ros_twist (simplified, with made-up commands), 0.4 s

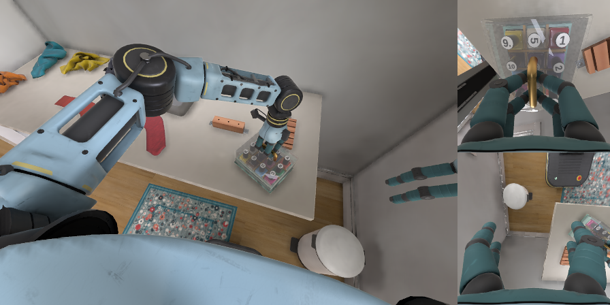R 316 -367 292, -1 0 -100, 0 100 0, 112, tips 19 -66 131, 19 66 131, -19 66 131, -19 -66 131. L 466 -58 121, -12 1 -99, 82 -57 -10, 0, tips 19 1 128, 19 -6 131, -19 -5 131, -19 3 130. Base. Camera 122 -14 636, 51 14 -85, 23 -97 -2

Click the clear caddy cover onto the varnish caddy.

right_twist: {linear: {x: 0.000, y: 0.000, z: 0.000}, angular: {x: 0.00, y: 0.00, z: 0.00}}
right_gripper: {position: 0.112}
right_thumb: {thumb_x: 0.000, thumb_y: 0.000, thumb_z: 0.000}
right_index: {index_x: 0.000, index_y: 0.000, index_z: 0.000}
right_middle: {middle_x: 0.000, middle_y: 0.000, middle_z: 0.000}
right_ring: {ring_x: 0.000, ring_y: 0.000, ring_z: 0.000}
left_twist: {linear: {x: 0.001, y: 0.000, z: -0.023}, angular: {x: 0.00, y: 0.00, z: 0.00}}
left_gripper: {position: 0.000}
left_thumb: {thumb_x: 0.000, thumb_y: 0.000, thumb_z: 0.000}
left_index: {index_x: 0.000, index_y: 0.000, index_z: 0.000}
left_middle: {middle_x: 0.000, middle_y: 0.000, middle_z: 0.000}
left_ring: {ring_x: 0.000, ring_y: 0.000, ring_z: 0.000}
cmd_vel: {linear: {x: 0.000, y: 0.000}, angular: {z: 0.000}}
